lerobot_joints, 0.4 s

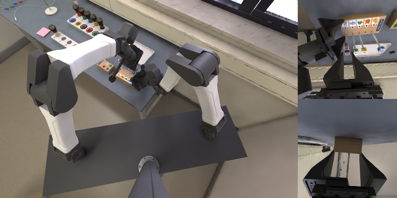R joints 36 37 135 -55 80 -5, 423 -4 45, 60 65 -45, -74 68 0, 69. L joints 38 32 82 40 89 -3, 432 7 162, 33 -29 -90, 67 74 0, 23. Camera 11 -10 741, 38 -6 -92, -17 -99 0
{"right_j1.pos": 36.0, "right_j2.pos": 37.4, "right_j3.pos": 134.9, "right_j4.pos": -54.8, "right_j5.pos": 79.9, "right_j6.pos": -5.3, "right_grip.pos": 93, "left_j1.pos": 38.1, "left_j2.pos": 31.6, "left_j3.pos": 82.3, "left_j4.pos": 40.3, "left_j5.pos": 88.5, "left_j6.pos": -3.5, "left_grip.pos": 30}

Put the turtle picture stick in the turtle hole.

{"right_j1.pos": 36.0, "right_j2.pos": 37.4, "right_j3.pos": 134.9, "right_j4.pos": -54.8, "right_j5.pos": 79.9, "right_j6.pos": -5.3, "right_grip.pos": 79, "left_j1.pos": 35.4, "left_j2.pos": 37.3, "left_j3.pos": 73.0, "left_j4.pos": 44.8, "left_j5.pos": 87.4, "left_j6.pos": -5.6, "left_grip.pos": 30}
